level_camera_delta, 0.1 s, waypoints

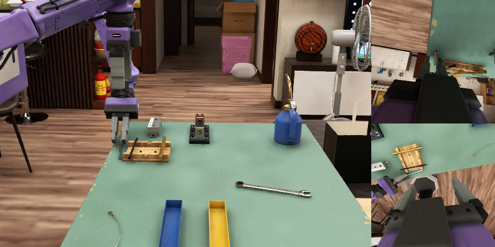R -149 239 1062, 0 100 0, -4 0 -100, 94. L -190 453 1238, -2 71 -70, 100 0 -2, 19. Camera 475, 0 31 95, 100 0 0

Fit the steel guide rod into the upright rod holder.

R500500500 L497501470500502500500
